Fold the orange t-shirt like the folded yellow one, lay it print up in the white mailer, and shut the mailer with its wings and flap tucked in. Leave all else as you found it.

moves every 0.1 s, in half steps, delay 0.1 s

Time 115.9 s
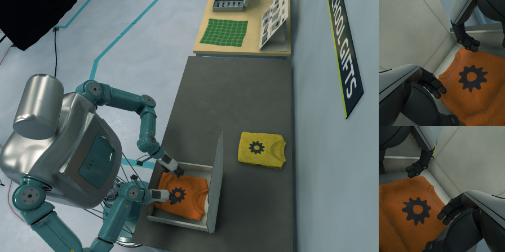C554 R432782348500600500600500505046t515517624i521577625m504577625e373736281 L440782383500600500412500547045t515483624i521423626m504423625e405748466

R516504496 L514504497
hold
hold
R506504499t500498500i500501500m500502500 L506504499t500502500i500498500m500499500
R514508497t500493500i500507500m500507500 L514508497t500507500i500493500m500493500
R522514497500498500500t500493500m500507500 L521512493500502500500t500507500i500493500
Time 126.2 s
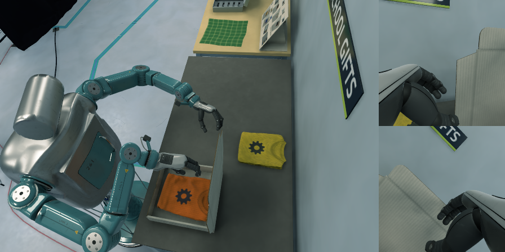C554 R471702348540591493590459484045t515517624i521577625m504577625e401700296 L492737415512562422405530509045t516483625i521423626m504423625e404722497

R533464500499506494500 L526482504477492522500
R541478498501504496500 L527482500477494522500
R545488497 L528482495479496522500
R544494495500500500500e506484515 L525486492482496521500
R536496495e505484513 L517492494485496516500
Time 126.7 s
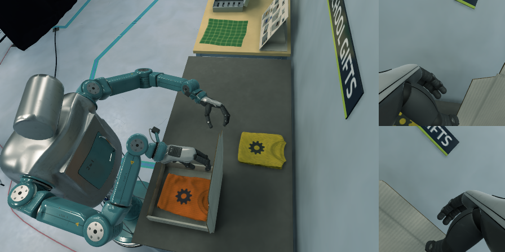C554 R482693348543590490587456480045t515517624i521577625m504577625e404693303 L500730415505544410400508499045t516483625i521423626m504423625e410723491

R526498496500500500500 L509496494488496511500
R516500498 L503498497494498508500
L501500498
hold
hold
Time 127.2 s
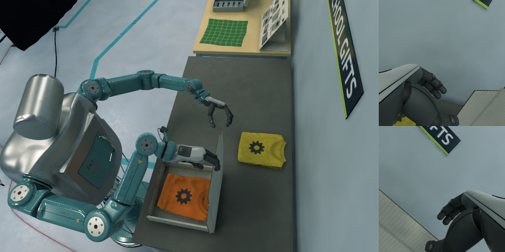C554 R487692347543590490588456480045t515517624i521577625m504577625e405692304 L501729414503538407400500497045t516483625i521423626m504423625e411724489

R502506500t500502500i500498500m500498500
R504514499t500505500i500496500m500495500
R504522499500500502500i500495500
R504524499t500504500i500496500m500495500
R505526497t500503500i500496500m500496500
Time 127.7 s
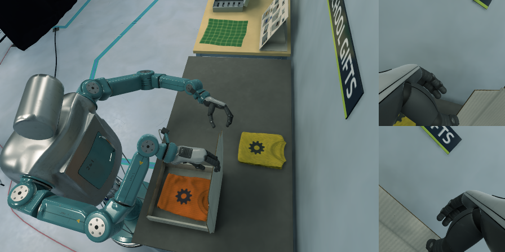C554 R488695347542590490588457480037t515521624i521573625m504573625e405693304 L501729414503538407400500497045t516483625i521423626m504423625e411724489

R506528499t500503500i500496500m500496500
R506526499500500502500t500503500
R504520499i500499500m500499500
R502516500t500508498i500495499m500498499
R502512500t499500500i501500500m500500501
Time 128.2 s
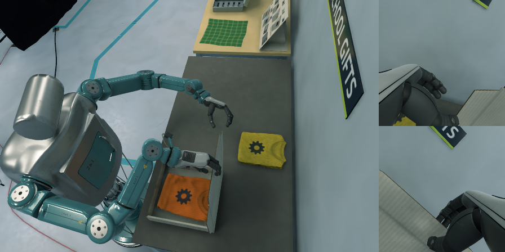C554 R489701347541591491588458480028t516525624i521568625m504568625e404697304 L501729414503538407400500497045t516483625i521423626m504423625e411724489

Rt500504500i500497500m500498500
Rt500498501i500502501m500500501
hold
Rm500501500
Rt500502500i500497500m500497500
Rt500505500i500494500m500494500
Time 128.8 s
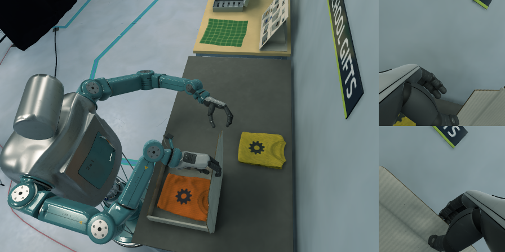C554 R489703347541591491588458480025t515527624i521567626m504567626e404698304 L501729414503538407400500497045t516483625i521423626m504423625e411724489

Ri500494500
Rt500504500i500494500m500494500
Rt500504500i500494500m500494500
Rt500504500i500494499m500494499
Rt500504500i500493499m500494499
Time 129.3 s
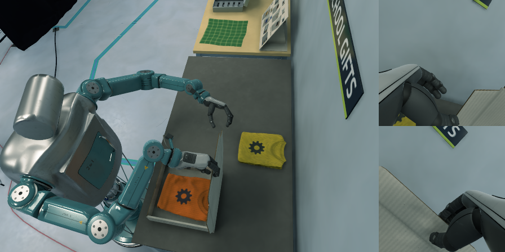C554 R489703347541591491588458480009t515534624i521558626m504558626e404698304 L501729414503538407400500497045t516483625i521423626m504423625e411724489

Rt500504500i500494500m500494500
Rt500504500
Rt500503499i500499499m500500499
Rt501510496i499494497m500499498
Rt501517493i499491495m500496497
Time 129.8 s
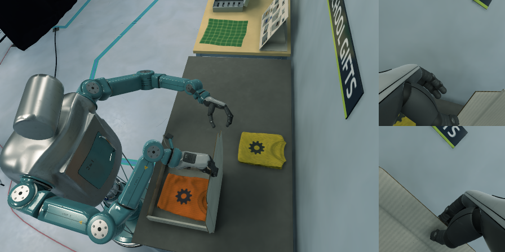C554 R489703347541591491588458480002t515536625i521553626m504553626e404698304 L501729414503538407400500497045t516483625i521423626m504423625e411724489

Rt501517493i499490495m500495497
Ri499489495m501494497
Rt502515494
Rt502515495
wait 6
R498500500499500494500
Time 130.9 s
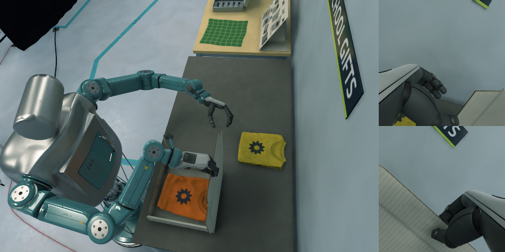C554 R489703347541591491588458480000t515539624i521552625m505553625e404698304 L501729414503538407400500497045t516483625i521423626m504423625e411724489

R494500501497500486500
R490502500495500481500
R488504503494500477500
R486506503495500472500e488522478
R486506503495500472500
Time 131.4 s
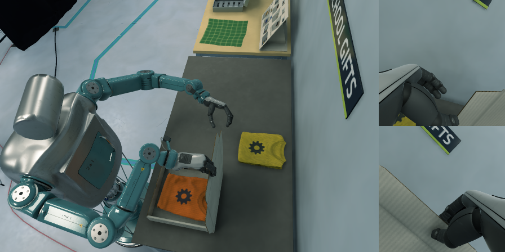C554 R488703347552584488582446481000t515539624i521553625m505553625e403701301 L501729414503538407400500497045t516483625i521423626m504423625e411724489

R486508503493500473500
R486510503493500473500
R486512503493500473500
R488514503494500475500
R488518503494500475500
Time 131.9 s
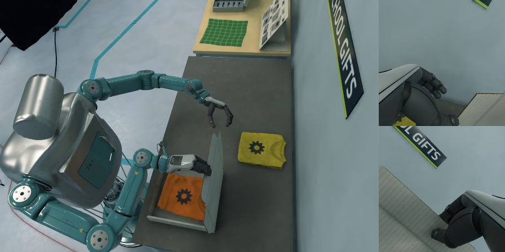C554 R485704348572568484566426485000t515539624i521554625m505553625e400708296 L501729414503538407400500497045t516483625i521423626m504423625e411724489

R490520502493500473500e490524492
R492522502493500473500
R494524501494500475500
R495526503494500477500
R497526503493500479500t502513495m500492496
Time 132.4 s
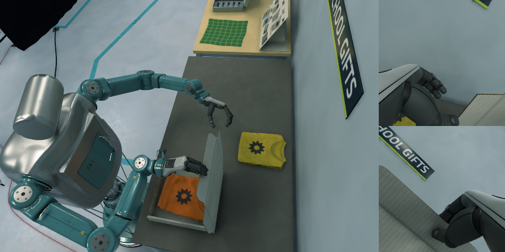C554 R482705348586548481546412489000t515540623i521554625m505554625e397714294 L501729414503538407400500497045t516483625i521423626m504423625e411724489

R500524502494500485500
R502522500498500490500
hold
hold
hold
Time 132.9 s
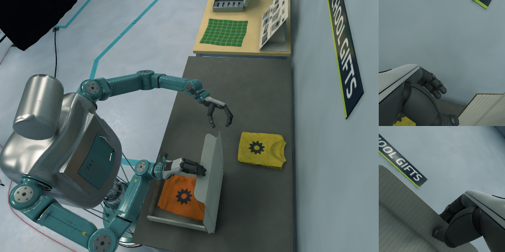C554 R481707349592534480533406492000t515541623i521554625m505554625e396718294 L501729414503538407400500497045t516483625i521423626m504423625e411724489

R504518501497502497500
R504524499496502491500
R502530500496500484500
R502534500495500481500e496518507
R502536500494502477500e497516511
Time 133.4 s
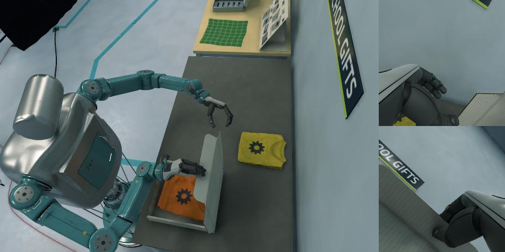C554 R480708349594526479526404494000t515542623i521554625m504555625e395720295 L501729414503538407400500497045t516483625i521423626m504423625e411724489

R504536499492502477500t502510496i499486494m500490495
R506534499493500479500
R506532499495500479500
R506532499494500477500
R506532499494502477500
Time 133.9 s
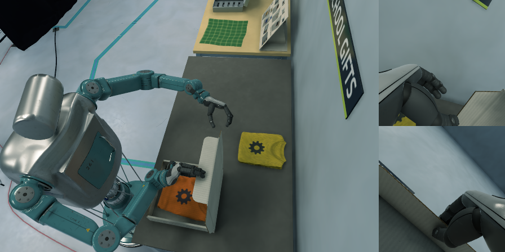C554 R480712349598503478502400499000t515541623i520554625m504554625e394724298 L501729414503538407400500497045t516483625i521423626m504423625e411724489

R508530498494502477500
R510528498494500477500
R510528498494500477500
R510526498495500479500
R512524497495502481500
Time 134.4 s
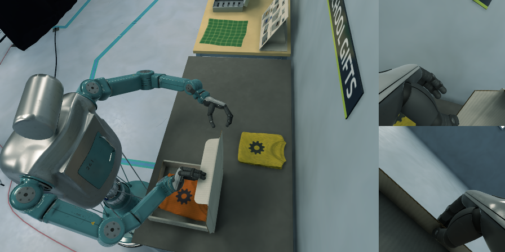C554 R481717349595478479478402505000t515540623i519553625m504554625e395728306 L501729414503538407400500497045t516483625i521423626m504423625e411724489

R512522497496502483500
R510520498497500488500
R506516499499500494500
R504514499500502498500
hold
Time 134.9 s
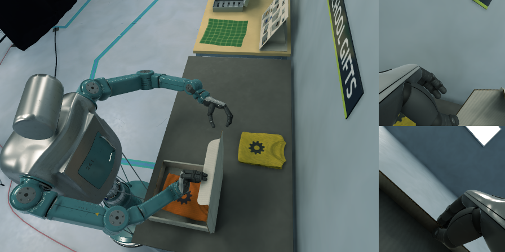C554 R482719348590462480463407508000t515540623i519553625m504554625e397730316 L501729414503538407400500497045t516483625i521423626m504423625e411724489

hold
hold
R501506498501500506500t500506498i500493498m500496498
R502502500502500510500t500501500i500499500m500499500
R500500498503502512500t500499500i500501500m500501500
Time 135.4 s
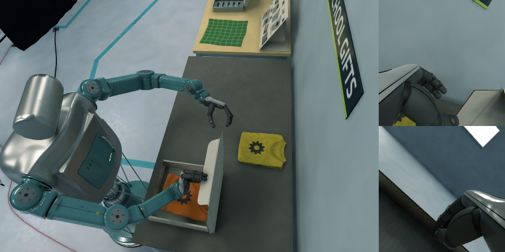C554 R482719349590462480463407508000t515540623i519554625m504554625e396730316 L501729414503538407400500497045t516483625i521423626m504423625e411724489

R500498498503502512500t500498499i500501499m500501499
R500496498503502512500t500497500i500500499m500501499
R500496500502500510500t500497500i500500499m500500499
R500496498502500510500t500491501i500507499m501507499
R500496498502502510500t500485501i501514499m501511499
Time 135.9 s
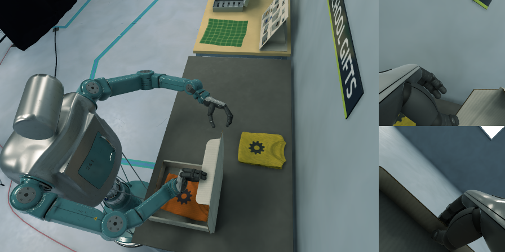C554 R482718349593471479472404506008t515537623i519559626m503559626e396729310 L501729414503538407400500497045t516483625i521423626m504423625e411724489

R498494499502502510500t500482501i502520498m501518498
R498494500502500510500t500481501i502523498m501521498e500490482
R498492500502500510500t500483500i501518499m502522497e502488483
R498492499502500510500i500507501m501513499
R498492500502500510500i500499502m499502502
